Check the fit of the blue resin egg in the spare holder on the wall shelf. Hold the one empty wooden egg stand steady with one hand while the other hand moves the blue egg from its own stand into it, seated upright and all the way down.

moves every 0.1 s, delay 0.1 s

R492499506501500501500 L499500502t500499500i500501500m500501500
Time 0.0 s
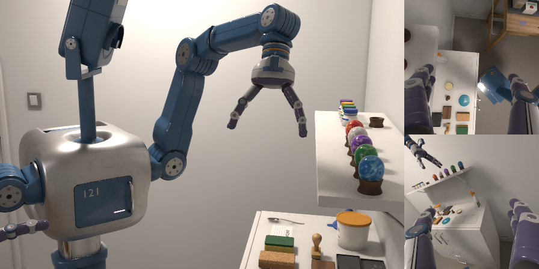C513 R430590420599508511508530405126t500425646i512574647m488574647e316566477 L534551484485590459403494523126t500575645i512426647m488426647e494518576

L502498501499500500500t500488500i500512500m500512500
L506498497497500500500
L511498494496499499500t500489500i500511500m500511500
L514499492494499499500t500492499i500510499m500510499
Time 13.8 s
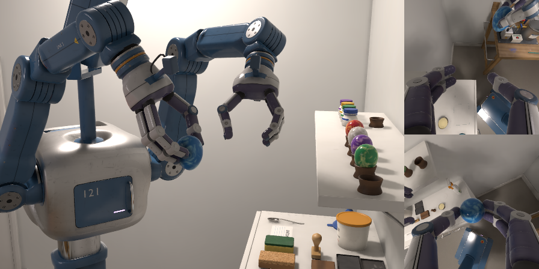C513 R493547430556581483445520419037t500473645i512527646m488528646e408526503 L525550464482577439403495523056t500537645i512464647m488464646e489518572

L535507533513485501500
L535506532512485500500
L535504532511484499500
L536500532510483499500
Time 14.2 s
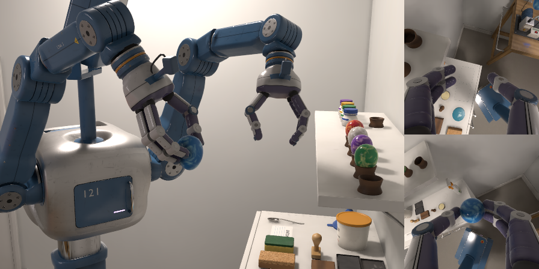C513 R493547430556581483445520419037t500473645i512527646m488528646e408526503 L541553478493586450400492500056t500537645i512464647m488464646e495519576

L536497533508482499500
L536496533506482498500
L535493532505482497500
L533492531505481497500
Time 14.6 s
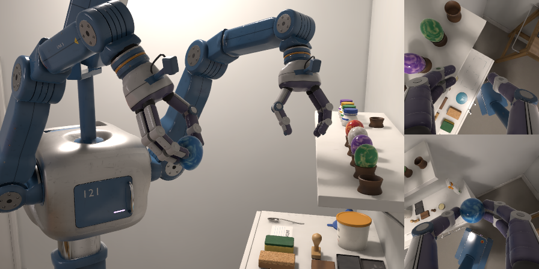C513 R493547430556581483445520419037t500473645i512527646m488528646e408526503 L558552491507591458404495473056t500537645i512464647m488464646e501521580

L532491530504481496500
L531491529503482495500
L531491531504482495500
L531492532505482495500
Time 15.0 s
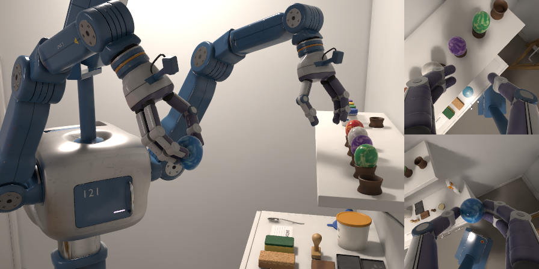C513 R493547430556581483445520419037t500473645i512527646m488528646e408526503 L573548503522592467414502448056t500537645i512464647m488464646e505523582

L531494533505481495500
L530496534505482495500
L529497535505482495500
L528498536505482495500
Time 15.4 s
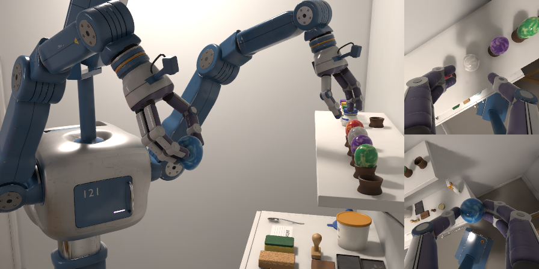C513 R493547430556581483445520419037t500473645i512527646m488528646e408526503 L586546515534592479429510430056t500537645i512464647m488464646e508524583

L527500539505482495500
L526501541504481495500
L524501542503481495500
L524502545502481495500
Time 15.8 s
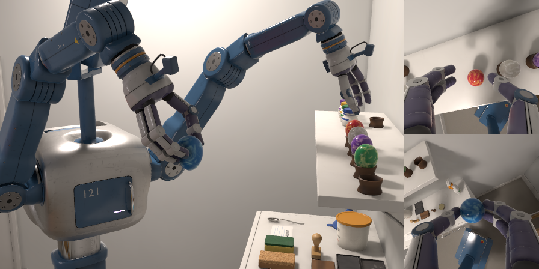C513 R493547430556581483445520419037t500473645i512527646m488528646e408526503 L601546534544590497455519413056t500537645i512464647m488464646e514528585

L522503546501482495500
L522504548501481495500
L520504548500482495500
L520504548499482495500
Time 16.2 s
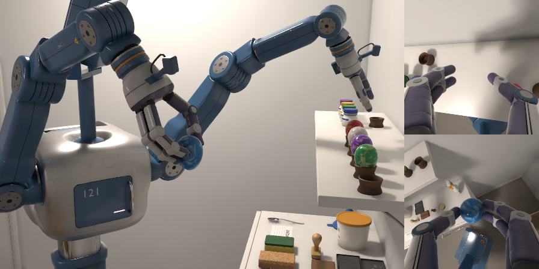C513 R493547430556581483445520419037t500473645i512527646m488528646e408526503 L612548553549587509481521404056t500537645i512464647m488464646e519531592

L520505549499481495500
L519506549499481495500
L517506546499483496500
L514506541499485496500
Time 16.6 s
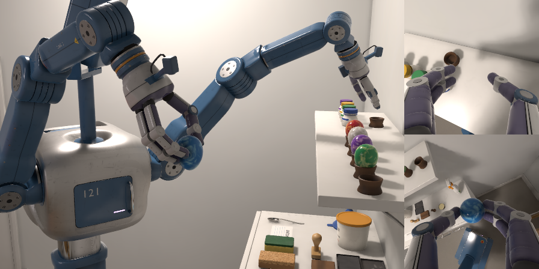C513 R493547430556581483445520419037t500473645i512527646m488528646e408526503 L621550571551584519505519402056t500537645i512464647m488464646e523535596

L512508536500487497500
L509509530500489498500
L506512522500492498500
L504513514
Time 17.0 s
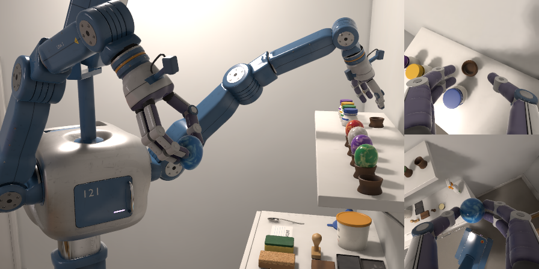C513 R493547430556581483445520419037t500473645i512527646m488528646e408526503 L628553585549583527524517404056t500537645i512464647m488464646e528540596

L500511509
hold
hold
hold
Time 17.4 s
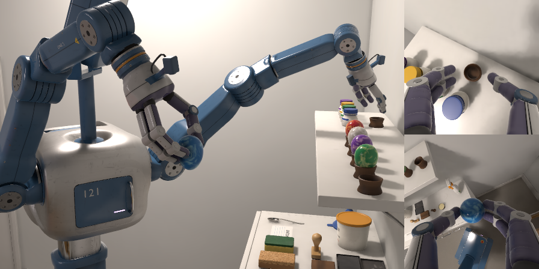C513 R493547430555581483445520419037t500473645i512527646m488528646e408526503 L630556587550582528525517405056t500537645i512464647m488464646e529542599

L495501502
hold
L497504504500499500500
L499511505
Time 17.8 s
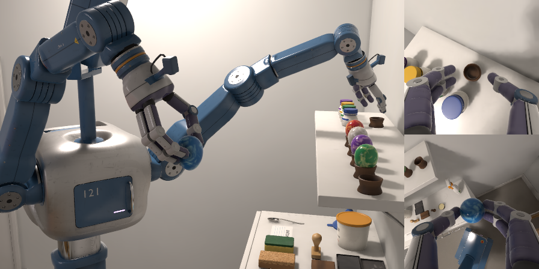C513 R493547430555581483445520419037t500473645i512527646m488528646e408526503 L630556587550582528526518405056t500537645i512464647m488464646e529542598

L501519506499499500500
L503522507
L503521508499499500500
L501517507
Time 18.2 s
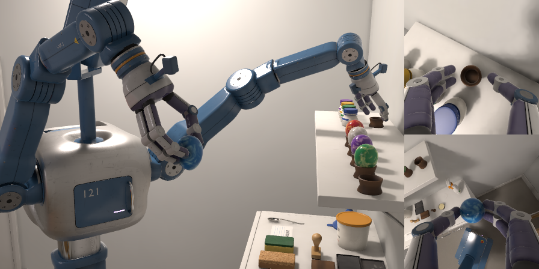C513 R493547430556581483445520419037t500473645i512527646m488528646e408526503 L633563588549582528526517405056t500537645i512464647m488464646e530544601

L499512506500499499500
L497506504
hold
hold
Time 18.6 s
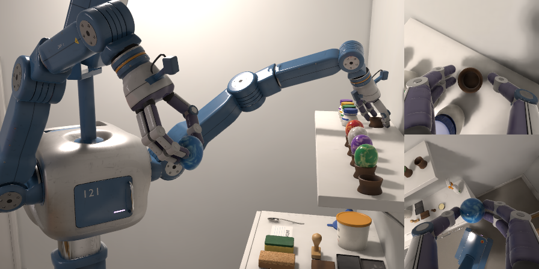C513 R493547430556581483445520419037t500473645i512527646m488528646e408526503 L634567589550582529528516405056t500537645i512464647m488464646e532547604

hold
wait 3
L494501504
hold
hold
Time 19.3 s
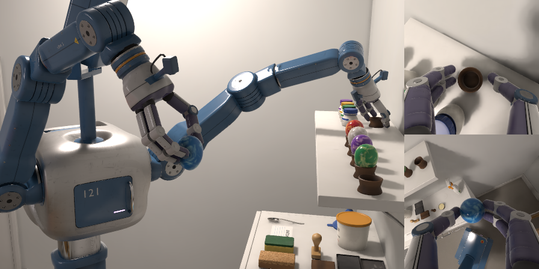C513 R493547430556581483445520419037t500473645i512527646m488528646e408526503 L634568589550582529527517405056t500537645i512464647m488464646e532547604

hold
Li500485500
Li500482500
Li500482499
Li500487499
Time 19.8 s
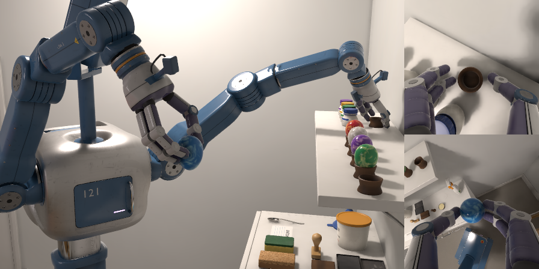C513 R493547430555581483445520419037t500473645i512527646m488528646e408526503 L634568589550582529528516405062t500537645i512451647m488464646e532547604

hold
hold
Li500498500
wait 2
Lt500487500m500511501
hold
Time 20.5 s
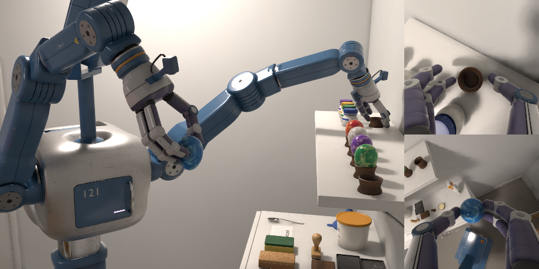C513 R493547430555581483445520419037t500473645i512527646m488528646e408526503 L634568589550582529528516405067t500537645i512441646m488464647e532547604

Lm500511501
Lt500495500m500512499
Lm500512499
Lt500496500m500513498
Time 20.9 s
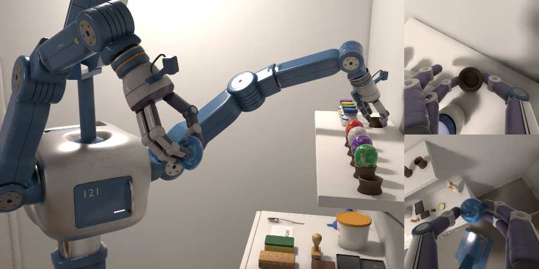C513 R493547430555581483445520419037t500473645i512527646m488528646e408526503 L634568589550582529528516405051t500526645i512441646m488475648e532547604

Lt500494500m500513498
Lt500491499m500514497
Lt500488498
Lt500486496
Lt500485494
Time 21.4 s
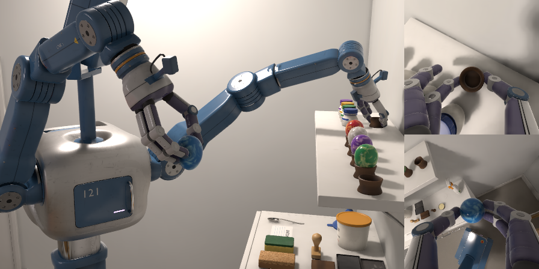C513 R493547430556581483445520419037t500473645i512527646m488528646e408526503 L634567589550582529527516405049t500526647i512441646m488477649e532547604

hold
L495500504
L494494500500501501500
L492488495500503501500
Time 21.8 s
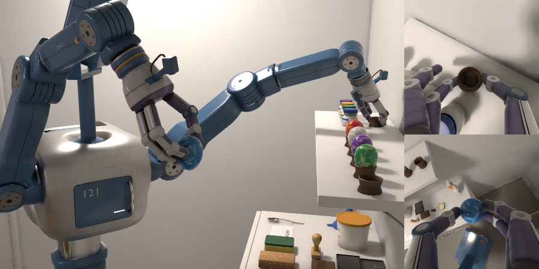C513 R493547430555581483445520419037t500473645i512527646m488528646e408526503 L634567589550582528527516405047t500522645i512441646m488474650e531546603

L491486487501507500500
L490485481500512500500
L490485476500515500500
L491485474500517500500
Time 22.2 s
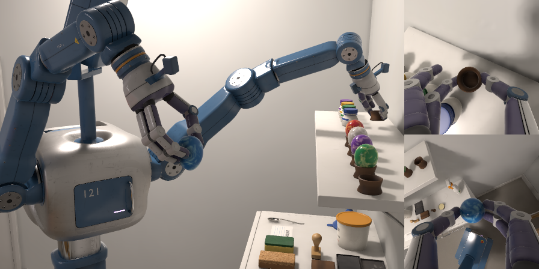C513 R493547430555581483445520419037t500473645i512527646m488528646e408526503 L632560581553582522514517402047t500522645i512441646m488474650e529542600

L491485472500518500500
L490487471499518500500
L489487471499519500500
L488487471499519500500
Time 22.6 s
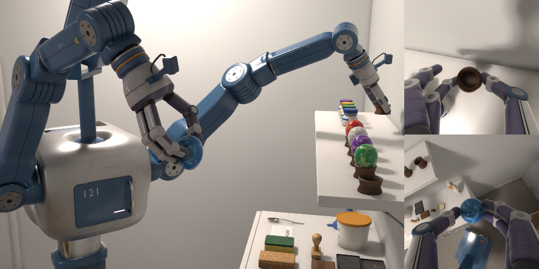C513 R493547430555581483445520419037t500473645i512527646m488528646e408526503 L630553566557582506487517402047t500522645i512441646m488474650e526538596

L487489471499518500500
L485490470500519500500
L483491469500519500500
L482492469499518500500
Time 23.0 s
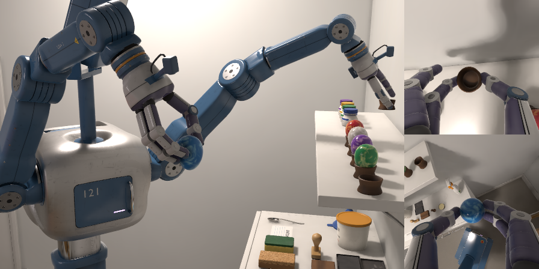C513 R493547430555581483445520419037t500473645i512527646m488528646e408526503 L625547551556582490460517410047t500522645i512441646m488474650e524535592

L480493468499518500500
L478494467499519500500
L475497468499519501500
L472498466499519501500
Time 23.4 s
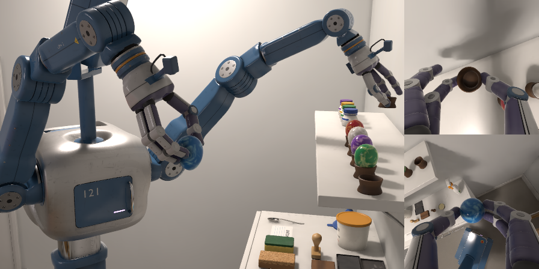C513 R493547430555581483445520419037t500473645i512527646m488528646e408526503 L617544535551582474436517425047t500522645i512441646m488474650e521533588

L470499466499518500500
L467500465499518500500
L464502464499518500500
L462503464499518500500
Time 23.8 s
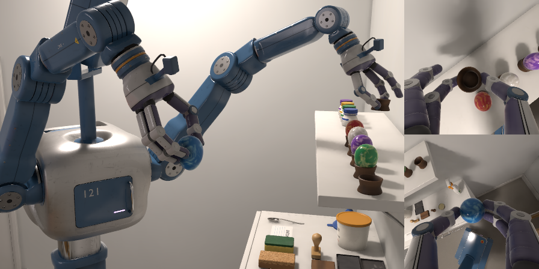C513 R493547430555581483445520419037t500473645i512527646m488528646e408526503 L605543518542582461418517446047t500522645i512441646m488474650e516529587

L462504466499517501500
L461505467500517501500
Rt500515496i500489498m500486496 L460506467500517501500
L461506470499516501500
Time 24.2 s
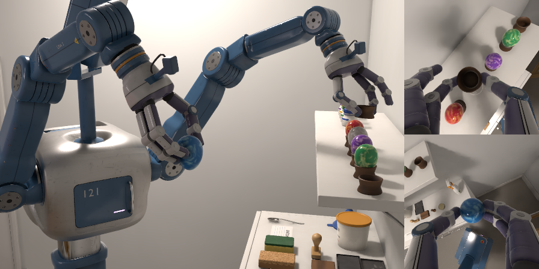C513 R493547430555581483445520419037t500473645i512527646m488528646e408526503 L588545501531582452407517469047t500522645i512441646m488474650e511525585

L475504483499510500500
hold
Rt500514496i500490497m500487496 L498500504499500501500
Ri500490498m500488497
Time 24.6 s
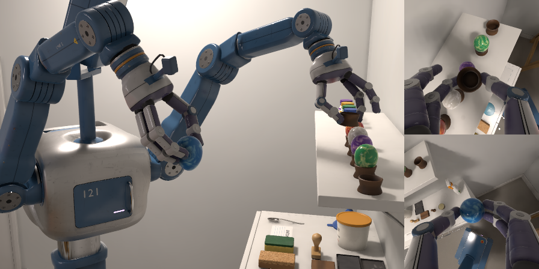C513 R493547430556581483445520419037t500473645i512527647m488527646e408526503 L580546494525582448403517481047t500522645i512441646m488474650e508524584

Rt500513497i500491498
Rm500489497
Rt500512497
R496501503
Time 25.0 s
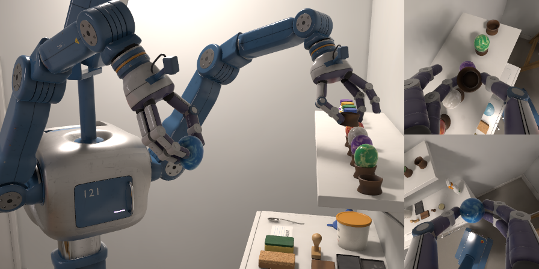C513 R493547430555581483445520419037t500473645i512527647m488527646e408526503 L580546494525582448403516480047t500522645i512441646m488474650e509524584

Rt500511497i500492498m500490497
R498500504
Ri500493498m500491498
hold
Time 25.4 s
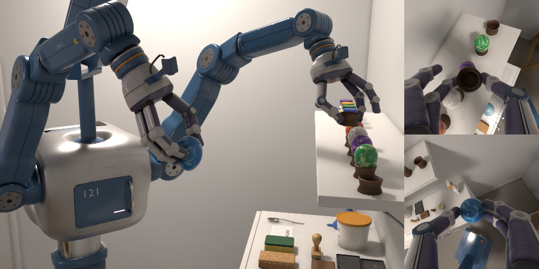C513 R493547430556581483445520419037t500473645i512527647m488527646e408526503 L580546494525582448403516480047t500522645i512441646m488474650e509524584

L489502495500503500500
L472504482500510500500
L460506474500515500500
L455507471500516500500
